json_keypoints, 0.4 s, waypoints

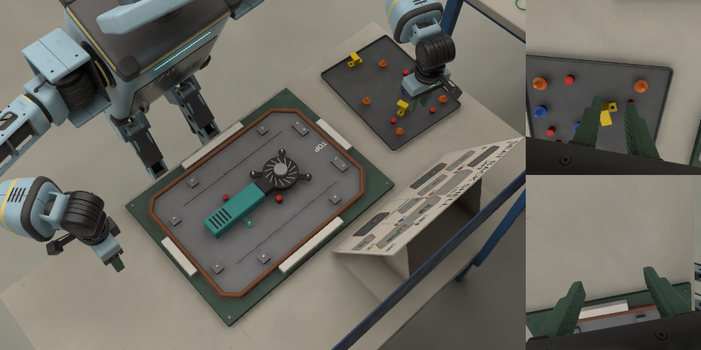R 392 -422 137, 1 0 -100, -100 2 -1, 70. L 575 420 86, 0 -1 -100, -25 -97 1, 27. Base. Camera 1037 -492 1438, -38 31 -87, 67 74 -3
{"right": {"points": [391.8, -421.8, 257.3, 437.4, -422.3, 137.5, 347.6, -420.8, 137.0]}, "left": {"points": [574.8, 420.8, 206.3, 569.0, 397.3, 86.5, 580.9, 442.3, 86.1]}, "base": [0.0, 0.0, 0.000]}

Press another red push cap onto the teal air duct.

{"right": {"points": [392.0, -422.0, 257.0, 437.1, -422.3, 137.1, 347.4, -420.5, 136.9]}, "left": {"points": [587.3, 487.5, 176.3, 581.5, 464.4, 56.4, 592.9, 509.5, 56.2]}, "base": [-0.2, 0.4, 0.000]}
